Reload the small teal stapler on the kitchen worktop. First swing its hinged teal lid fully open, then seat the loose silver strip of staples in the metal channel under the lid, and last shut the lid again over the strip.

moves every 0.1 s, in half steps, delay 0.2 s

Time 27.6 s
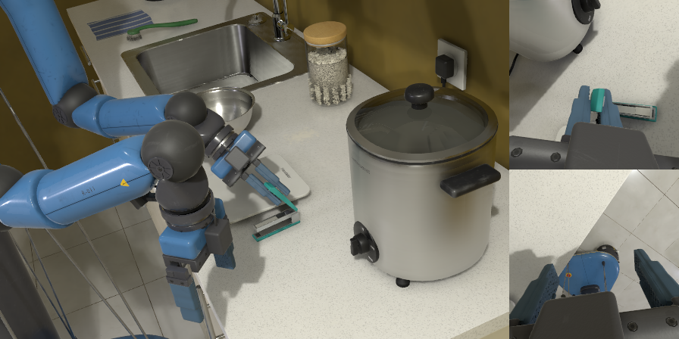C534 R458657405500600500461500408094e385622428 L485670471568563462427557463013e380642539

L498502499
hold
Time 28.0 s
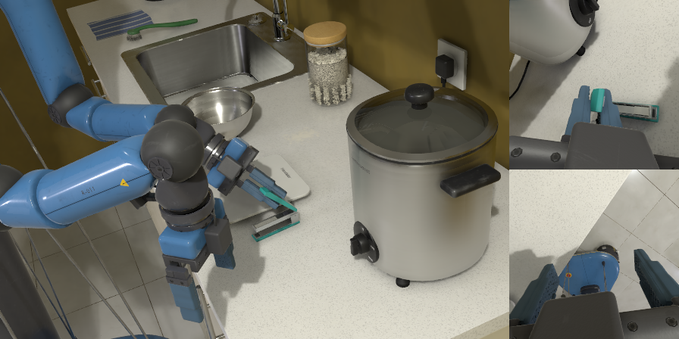C534 R458657405500600500461500408094e385622428 L484671471573559465432564466013e378642540

hold
hold
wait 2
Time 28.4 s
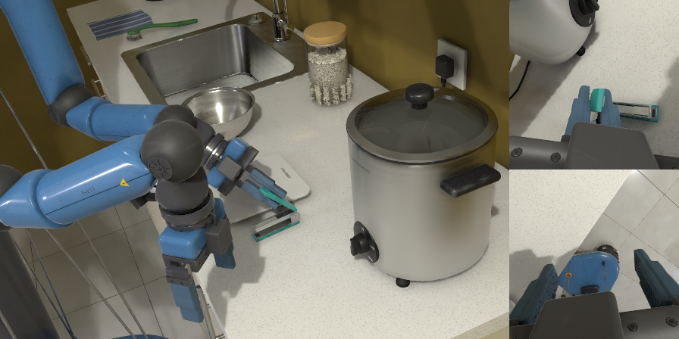C534 R458657405500600500461500408094e385622428 L484671471573558465432565466013e378642540

hold
hold
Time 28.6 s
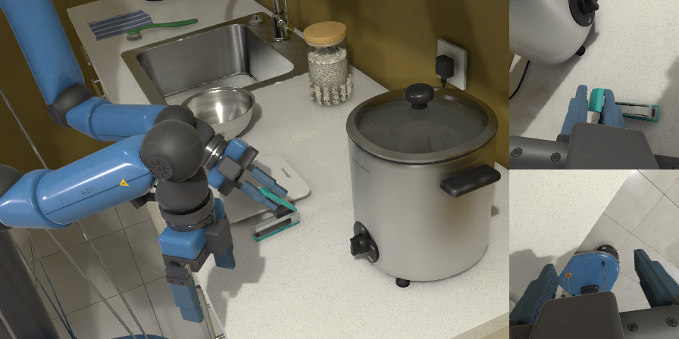C534 R458657405500600500461500408094e385622428 L484671471573559465432565466026e378642540

hold
L496496505
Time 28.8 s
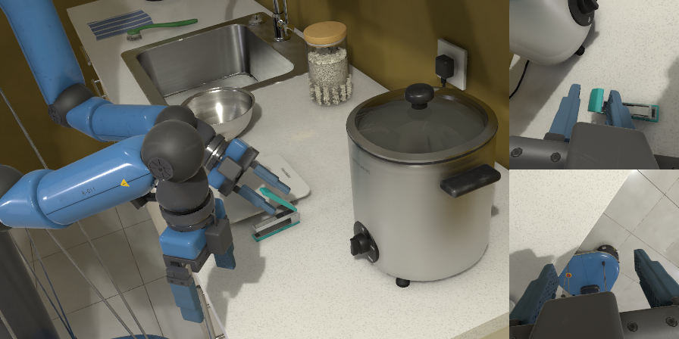C534 R458657405500600500461500408094e385622428 L484671471573559465432564466034e378642540

L490496514
L482496528
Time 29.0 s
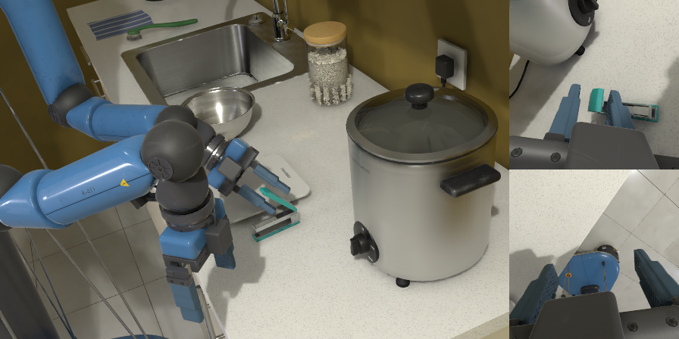C534 R458657405500600500461500408094e385622428 L484671471573559465432564466034e378642540

L473494542
L467492549
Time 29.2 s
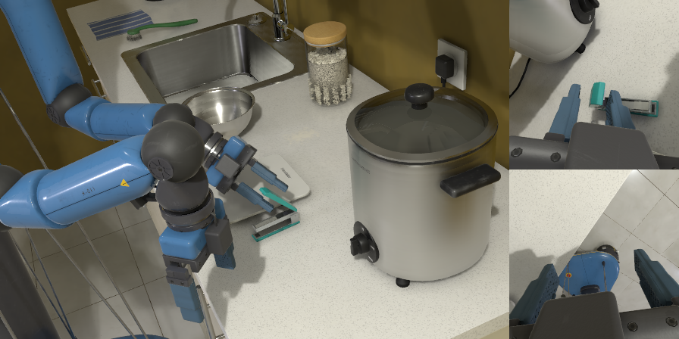C534 R458657405500600500461500408094e385622428 L482670473573559465432564466034e377642541

L464490552
L472488546501500504496
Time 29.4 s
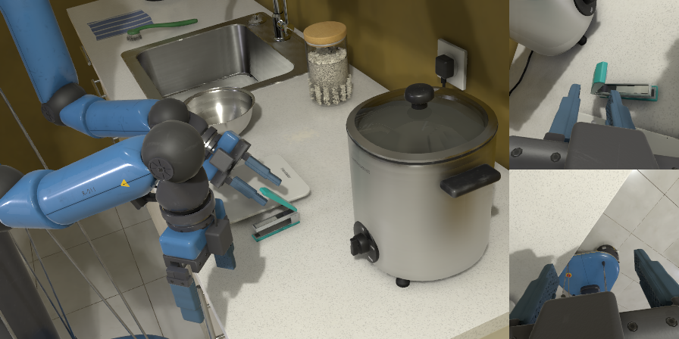C534 R458657405500600500461500408094e385622428 L479670478573559465432564466034e373643544

L487488532503502513500
L512484508507506525483
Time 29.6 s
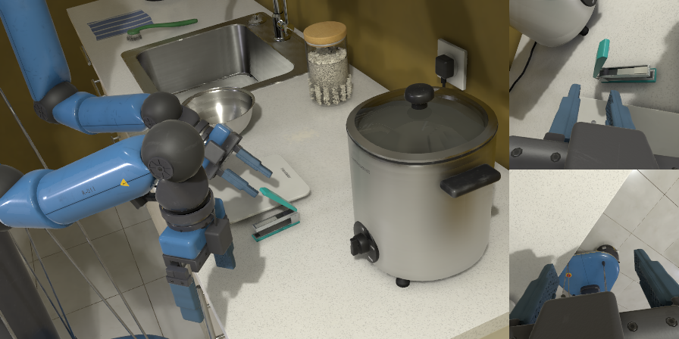C534 R458657405500600500461500408094e385622428 L475669484573559465431564466034e368643548

L540478482511512541500
L556474464512516551476
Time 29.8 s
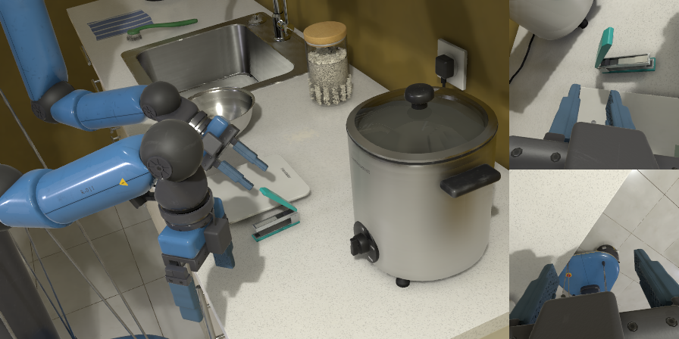C534 R458657405500600500461500408094e385622428 L474667486568564465427560468034e366642548

L560472457513516556500
L546480461512514547495
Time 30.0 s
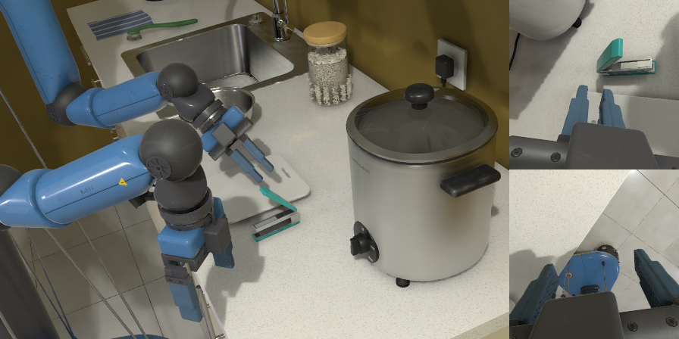C534 R458657405500600500461500408094e385622428 L480664484555576465416548474010e376643543

L519494470508510531500
L494506477505506518500
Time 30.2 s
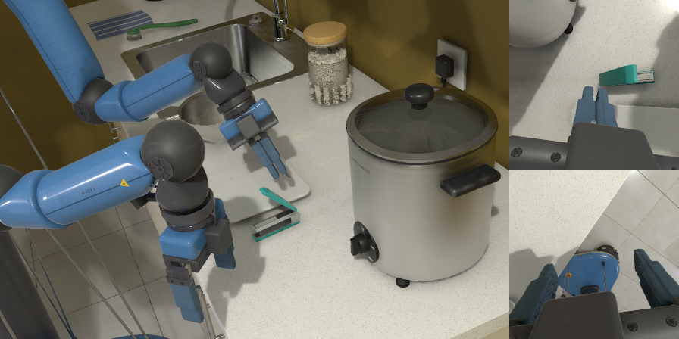C534 R458657405500600500461500408094e385622428 L486662479536587466407531481000e394639534

L482510484
L476514483
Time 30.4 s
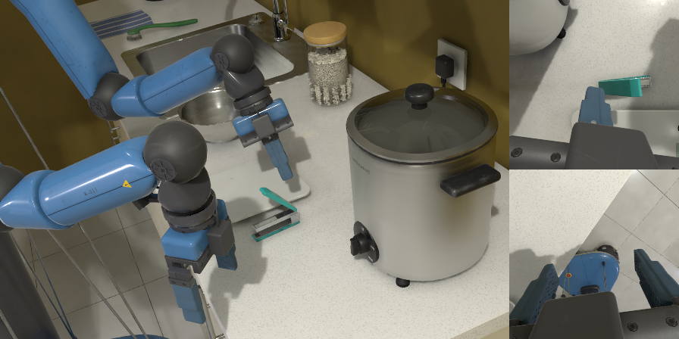C534 R459657405500600500461500408094e385622428 L487662475526591467404522485000e403635529

L472516475
L473518471
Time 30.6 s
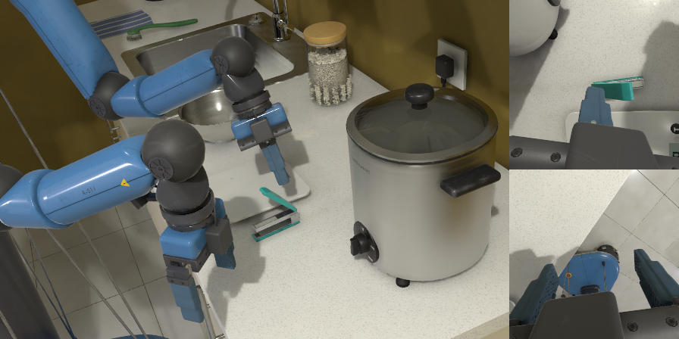C534 R458657405500600500461500408094e385622428 L485664474524592468403521486000e404635528

L475520472
L476524475
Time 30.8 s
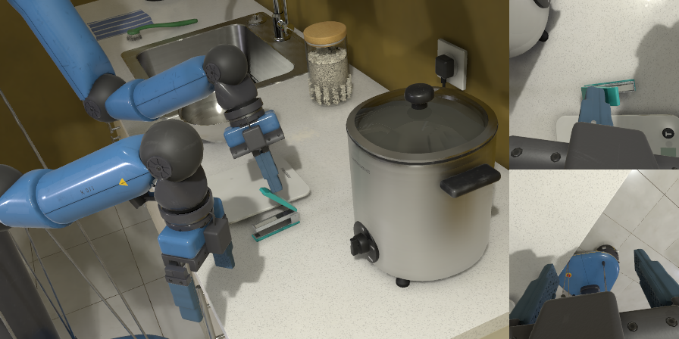C534 R458657405500600500461500408094e385622428 L482665471525591468403521486000e402636528

L479528479
L483528485
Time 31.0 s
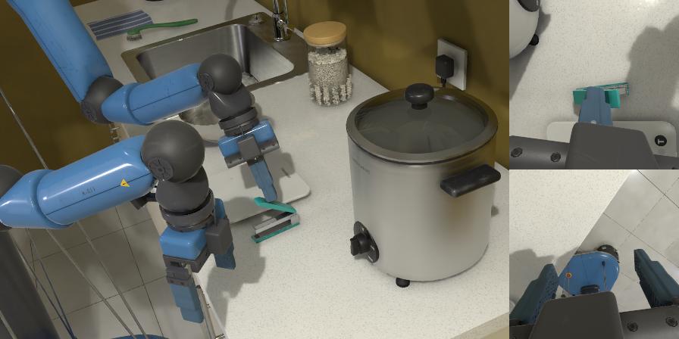C534 R458657405500600500461500408094e385622428 L479668468524591468403521486000e400636528

L486524492
L491518495
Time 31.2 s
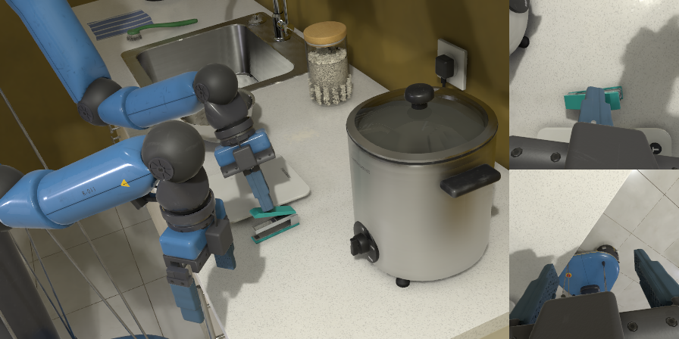C534 R458657405500600500461500408094e385621428 L477671466525591468403521486000e398637527

L495512496
L497506497
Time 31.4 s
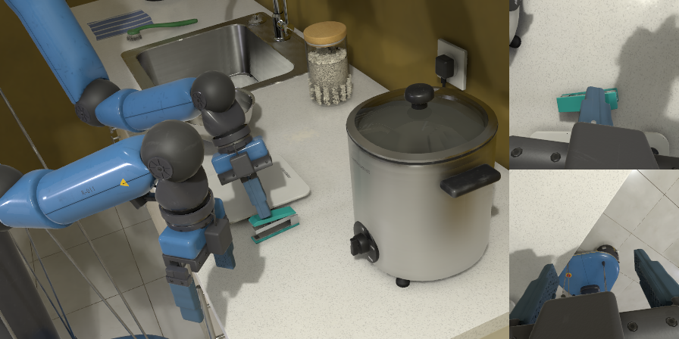C534 R458657405500600500461500408094e385622428 L476674465524591468403521486000e397637528

L498502499
hold
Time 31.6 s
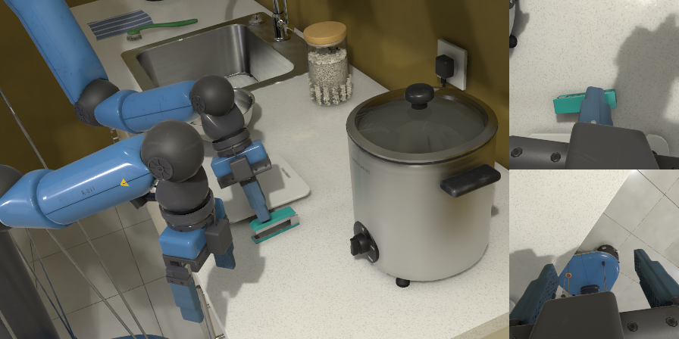C534 R458657405500600500461500408094e385622428 L475675465525591468403521486000e397637528

hold
L499490502
L497480503500500500513
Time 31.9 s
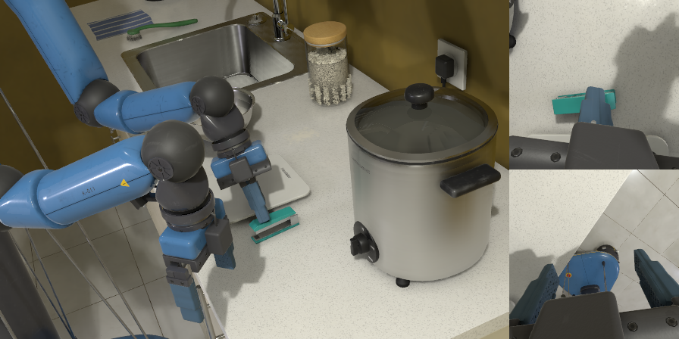C534 R458657405500600500461500408094e385622428 L475675465525591468403521486000e396638528

L492468506
L487460509500500500530
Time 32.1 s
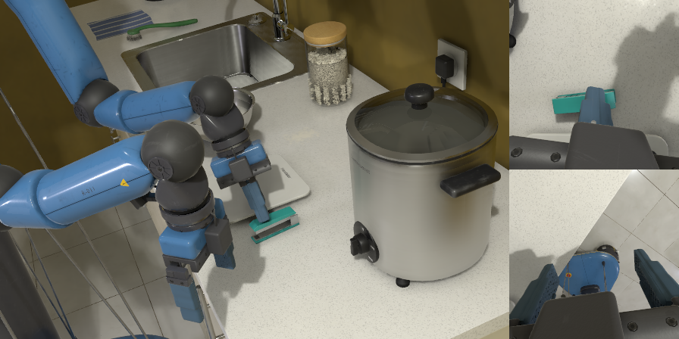C534 R458657405500600500461500408094e385622428 L475674465524591468403521486000e396638528

L482456514
L479458517500500500540
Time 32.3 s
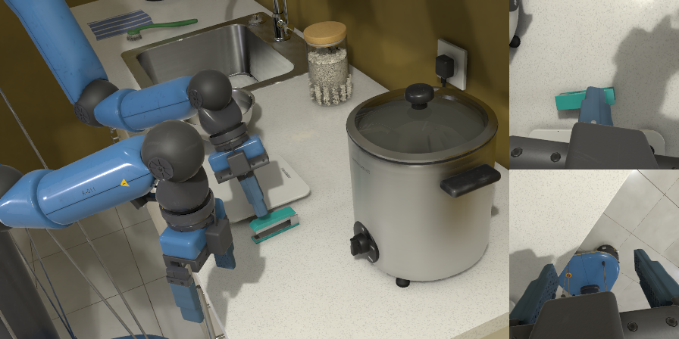C534 R458657405500600500461500408094e385622428 L474671465525591468403521486000e396638528

L477460516500500500527
L479460517499500502528
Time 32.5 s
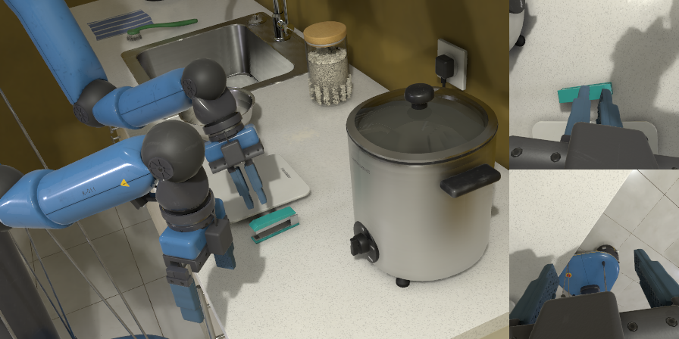C534 R458657405500600500461500408094e385622428 L473666467525591468403521486021e396638529

L479458515
L479462515500500500508
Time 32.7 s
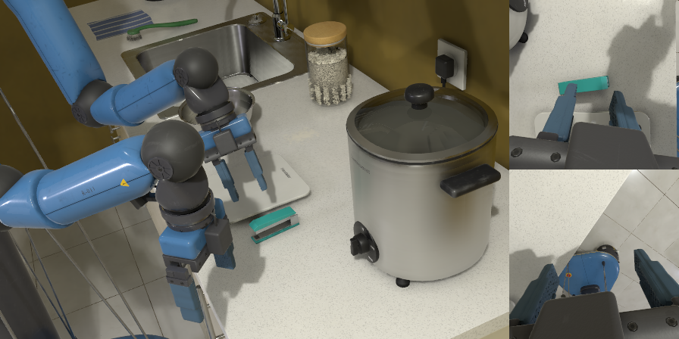C534 R458657405500600500461500408094e385622428 L470662469525591468403521486048e394638529

L484472512
L490482507
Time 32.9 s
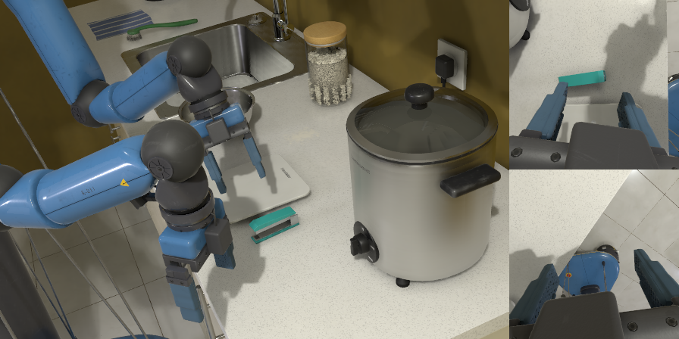C534 R458657405500600500461500408094e385622428 L468657470524591467403521486063e394638530

L495490503
hold
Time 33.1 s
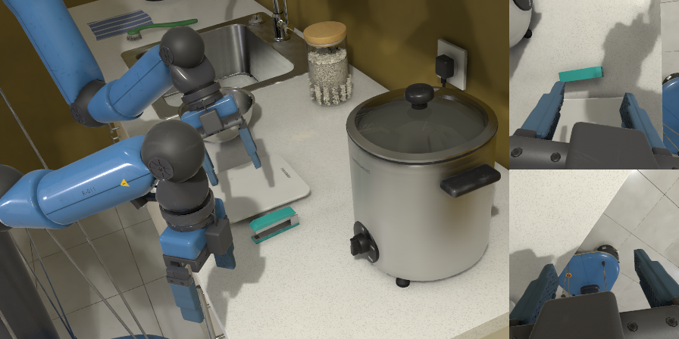C534 R458657405500600500461500408094e385622428 L466654472525591467403521486070e393639530

hold
hold
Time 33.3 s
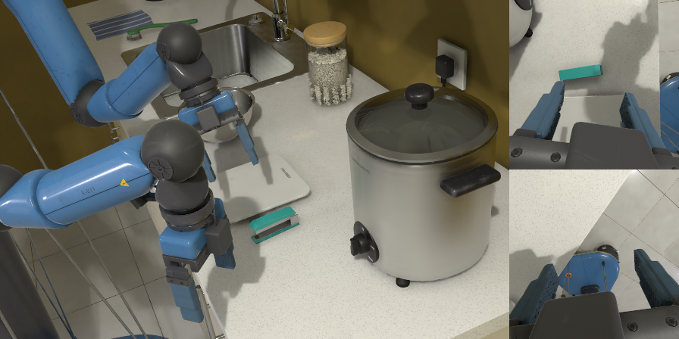C534 R458657405500600500461500408094e385622428 L465653472525591467403521486070e393639530

hold
hold
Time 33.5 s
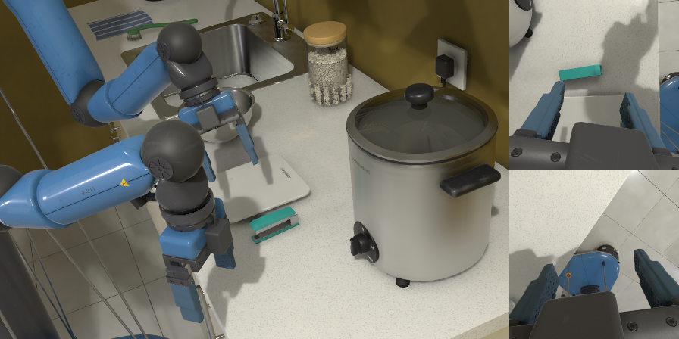C534 R458657405500600500461500408094e385622428 L465653472524591467403521486070e394639530

hold
hold
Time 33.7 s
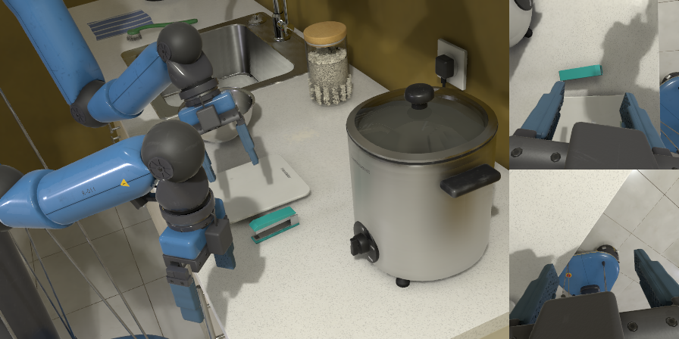C534 R458657405500600500461500408094e385622428 L465653472524591467403521486070e394639530

hold
hold
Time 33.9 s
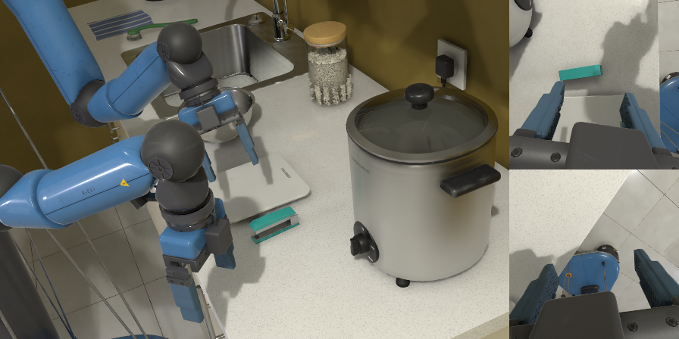C534 R458657405500600500461500408094e385622428 L465653472524591467403521486070e394639530

hold
hold
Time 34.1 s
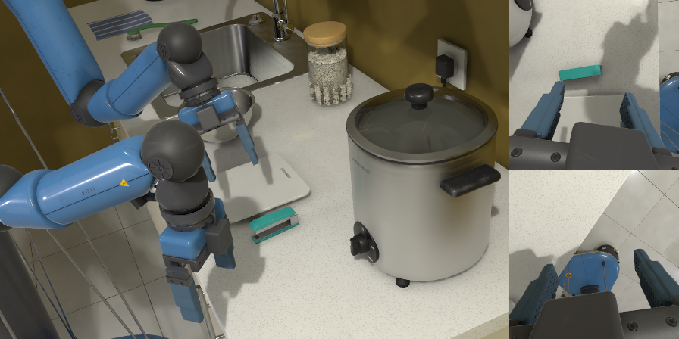C534 R458657405500600500461500408094e385622428 L465653472524591467403521486070e394639530

done
